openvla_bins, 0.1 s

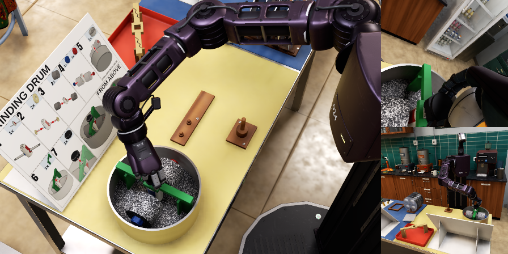R -88 109 1184, 1 54 84, 49 73 -48, 40, tips 13 11 104, 20 64 105, 5 64 105, -9 36 47, -18 35 43. Base. Camera 2060, -1 -54 -84

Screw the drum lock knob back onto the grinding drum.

127 129 129 128 128 128 80 128 128 128 128 128 128 128 128 128 128 128 128 128 128 128 128 128 128
